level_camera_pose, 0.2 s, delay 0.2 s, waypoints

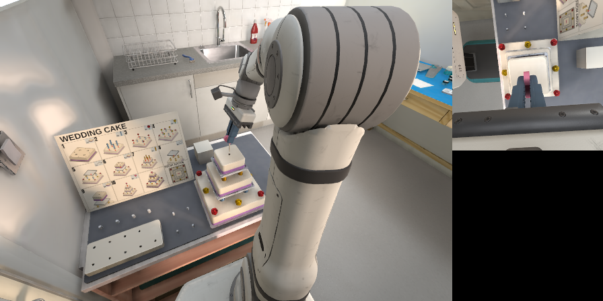R 12 413 494, -28 95 -12, -38 0 92, 7. Base. Camera 744, 0 69 72, 100 0 0
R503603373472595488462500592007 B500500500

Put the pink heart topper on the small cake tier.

R503604373472595488462500592005
